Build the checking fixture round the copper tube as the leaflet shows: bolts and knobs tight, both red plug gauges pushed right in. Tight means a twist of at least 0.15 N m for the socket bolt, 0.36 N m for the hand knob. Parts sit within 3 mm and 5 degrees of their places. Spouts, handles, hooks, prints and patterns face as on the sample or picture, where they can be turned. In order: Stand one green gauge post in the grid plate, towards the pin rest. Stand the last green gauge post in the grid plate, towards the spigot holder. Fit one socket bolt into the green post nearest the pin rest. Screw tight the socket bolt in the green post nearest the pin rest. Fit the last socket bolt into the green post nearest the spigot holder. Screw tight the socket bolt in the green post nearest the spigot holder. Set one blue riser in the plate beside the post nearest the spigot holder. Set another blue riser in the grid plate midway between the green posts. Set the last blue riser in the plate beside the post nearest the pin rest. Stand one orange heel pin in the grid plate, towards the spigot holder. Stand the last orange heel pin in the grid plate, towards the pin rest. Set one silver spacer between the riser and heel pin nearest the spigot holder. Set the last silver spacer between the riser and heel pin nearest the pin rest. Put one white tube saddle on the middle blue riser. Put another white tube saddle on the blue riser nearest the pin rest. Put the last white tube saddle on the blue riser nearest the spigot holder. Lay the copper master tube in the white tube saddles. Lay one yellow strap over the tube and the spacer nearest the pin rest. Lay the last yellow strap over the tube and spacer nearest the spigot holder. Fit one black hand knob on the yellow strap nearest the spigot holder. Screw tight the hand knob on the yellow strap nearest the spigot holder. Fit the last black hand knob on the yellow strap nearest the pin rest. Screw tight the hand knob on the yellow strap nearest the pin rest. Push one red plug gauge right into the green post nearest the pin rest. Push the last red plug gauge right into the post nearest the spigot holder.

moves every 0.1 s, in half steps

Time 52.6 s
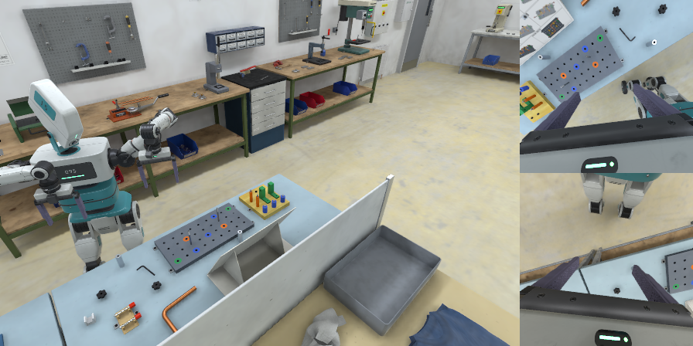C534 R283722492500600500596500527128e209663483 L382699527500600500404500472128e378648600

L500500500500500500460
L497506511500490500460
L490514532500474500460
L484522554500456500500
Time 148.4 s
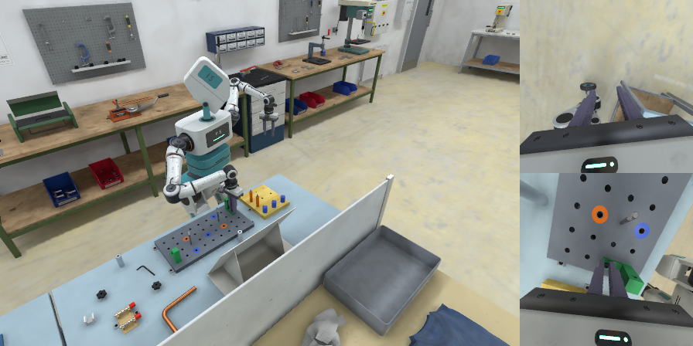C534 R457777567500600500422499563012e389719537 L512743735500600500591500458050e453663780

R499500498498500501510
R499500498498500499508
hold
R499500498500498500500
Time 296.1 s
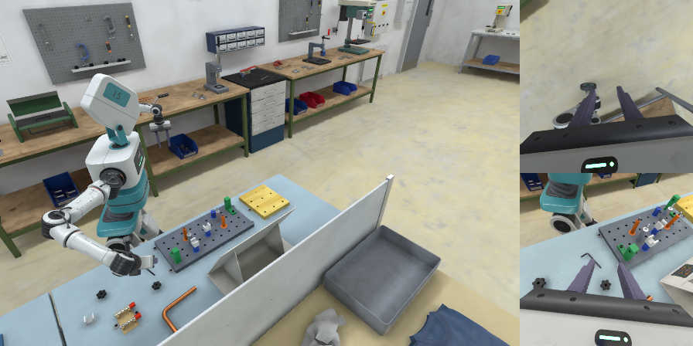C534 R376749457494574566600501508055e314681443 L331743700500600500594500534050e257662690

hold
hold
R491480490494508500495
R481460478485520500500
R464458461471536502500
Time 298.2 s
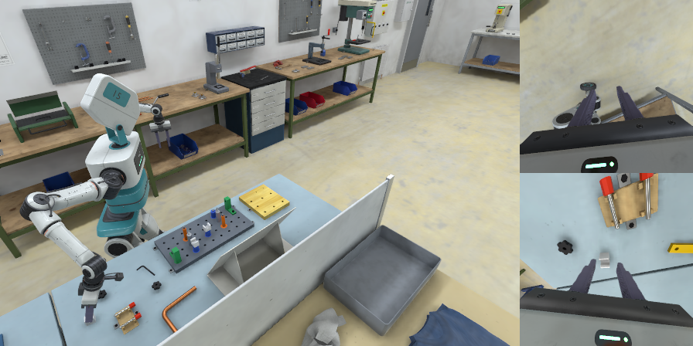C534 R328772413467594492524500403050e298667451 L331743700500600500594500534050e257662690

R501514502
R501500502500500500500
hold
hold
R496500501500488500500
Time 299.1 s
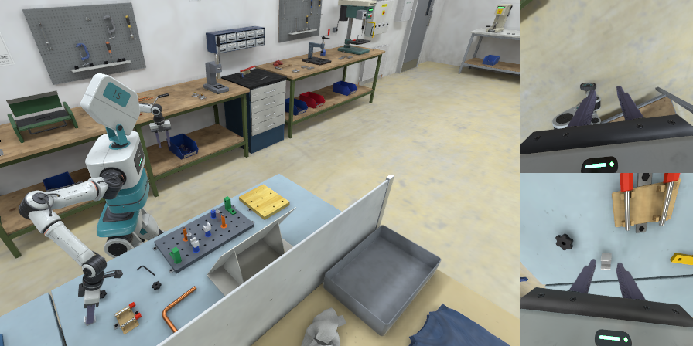C534 R326776413468594487539500408050e296666452 L331743700500600500594500534050e257662690

R486538494
R490534495
R493522496500500500460
R496512499500500500460
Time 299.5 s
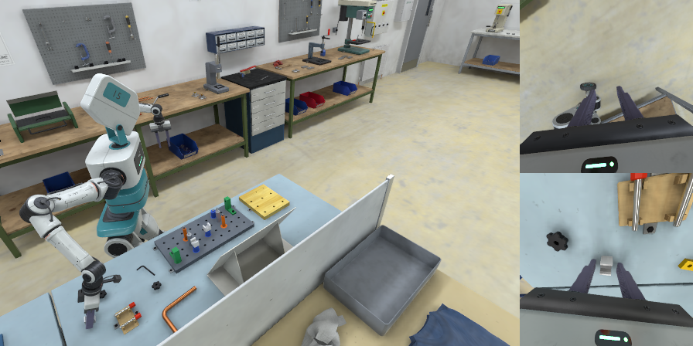C534 R323784412469594486543500410050e297669451 L331743700500600500594500534050e257662690

R500504500499500498460
R500500500499500498462
hold
hold
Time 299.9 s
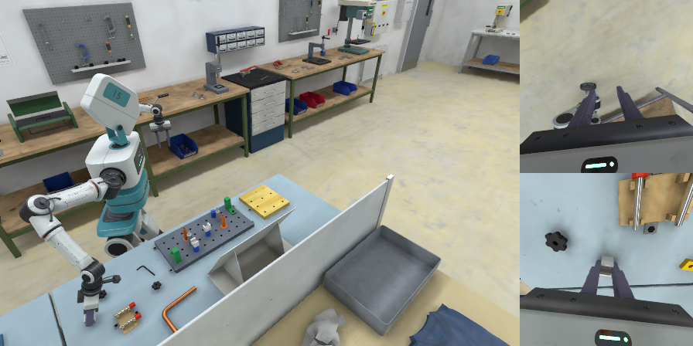C534 R323784412470594485543500410026e297669451 L331743700500600500594500534050e257662690

hold
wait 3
R510482514501504502500
R521464531500508500500
R542462559500516500500
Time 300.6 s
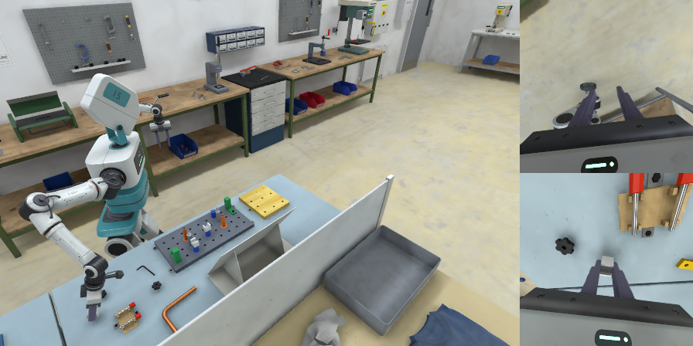C534 R326779417469594486538499408026e296667452 L331743700500600500594500534050e257662690

R560468585500522500500e514494498
R570472598500524500500e523502491
R571472600502526499500e525510486
R571472602502526499500
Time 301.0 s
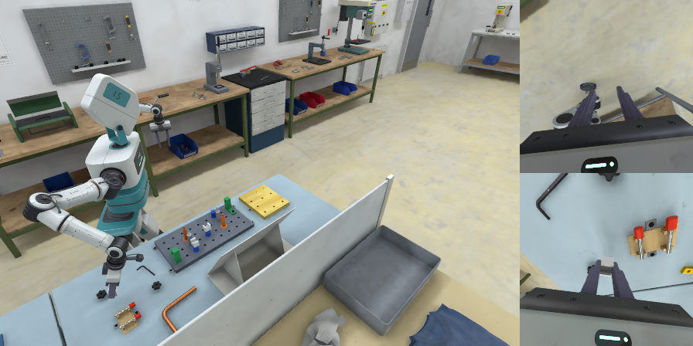C534 R341773438467594492521499402026e301667450 L331743700500600500594500534050e257662690

R573472602502526499500
R571472602502526501500
R572474600502526499500
R572474600500526500500
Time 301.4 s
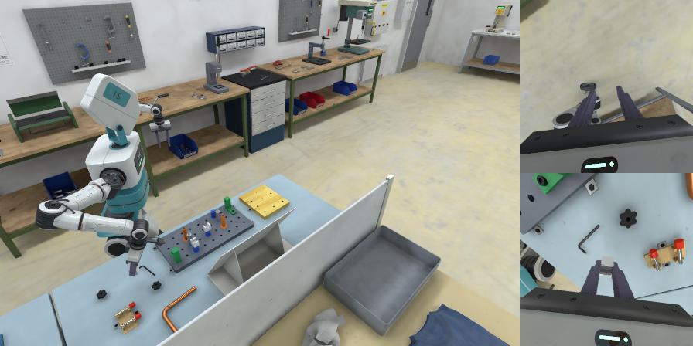C534 R357766461466594499502499400026e311672445 L331743700500600500594500534050e257662690

R571472602500526500500e568552476
R571472602502526499500
R572474600502526499500
R572474600500528500500
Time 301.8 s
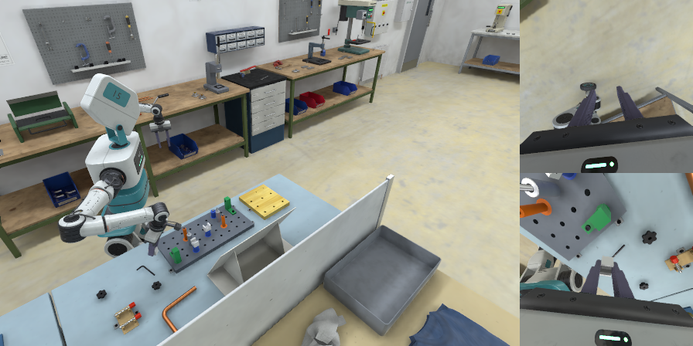C534 R373760483467594506482500402026e329684441 L331743700500600500594500534050e257662690

R573472602500528500500
R573472602500526500500
R573474602502526499500
R573474602502526499500
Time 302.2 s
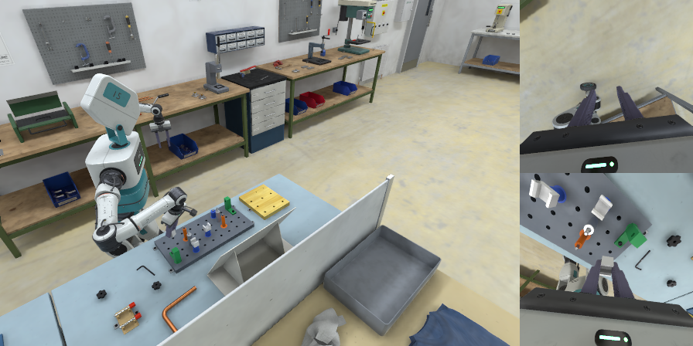C534 R389754505468594513463500407026e353701446 L331743700500600500594500534050e257662690

R573472602500526500500e606546559
R573474602499526498500e600520565
R574476604499526498500e589492564
R576480603501526498500e579482565
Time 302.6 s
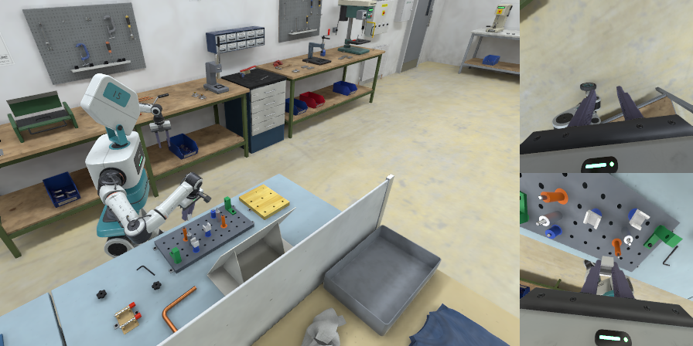C534 R403749525470594517448499415026e375707460 L331743700500600500594500534050e257662690

R576486603501526498500e572480569
R575498601502528499500e565486573
R575512601501528498500
R571536594501524498500
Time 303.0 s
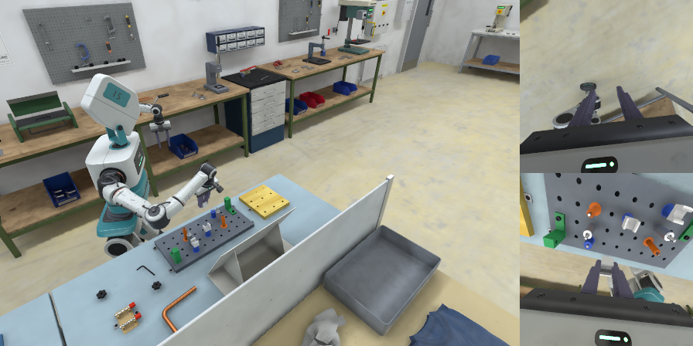C534 R420748548474594522432499427026e390704477 L331743700500600500594500534050e257662690

R561560582501522498500
R543574554501516498500
R522572525
R509546508
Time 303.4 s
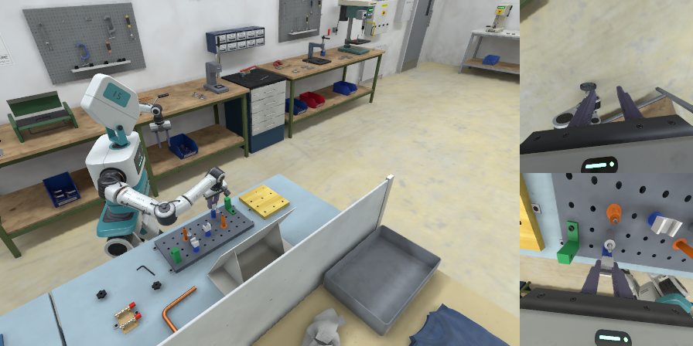C534 R429763560478594525424500435026e395709487 L331743700500600500594500534050e257662690

hold
R499504498
hold
hold
hold
